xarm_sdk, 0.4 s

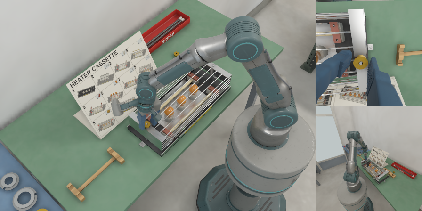R 414 362 130, 4 11 -99, 33 94 12, 38. Base. Camera -171 858 1347, 41 -41 -82, -72 -69 -2
arm.set_servo_cartesian([414.5, 361.6, 129.9, 173.2, 0.3, 160.7])
arm.set_gripper_position(360)
base.move(0.0, 0.0, 0.0)

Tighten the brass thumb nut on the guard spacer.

arm.set_servo_cartesian([397.7, 358.9, 130.1, 173.4, 0.3, 217.7])
